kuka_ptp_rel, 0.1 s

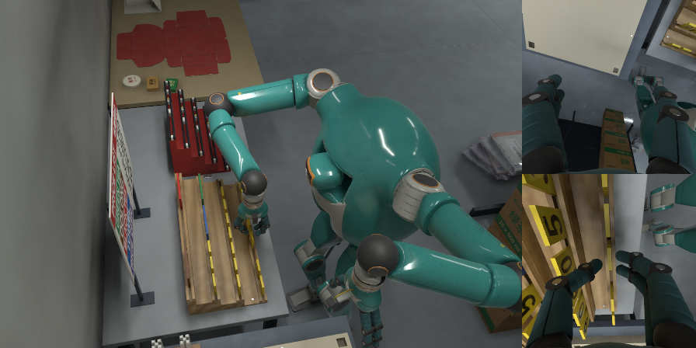R joints 84 40 -77 115 -102 86 107, 355 -43 868, 0 -1 -100, -97 25 0, 18, tips 0 -18 145, 12 17 147, -12 17 147. L joints 117 108 -81 113 -64 105 -57, 332 407 1155, 0 0 -100, 0 -100 0, 126, tips 0 75 145, 12 -74 147, -12 -74 147. Torso joints 475. Base. Camera 717 689 2083, -30 -58 -76, -90 42 4

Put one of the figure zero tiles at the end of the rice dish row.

R: PTP_REL {A1 -0.35, A2 -0.11, A3 -0.27, A4 -0.08, A5 -0.48, A6 -0.22, A7 0.00}
R: GRIP(18.2)
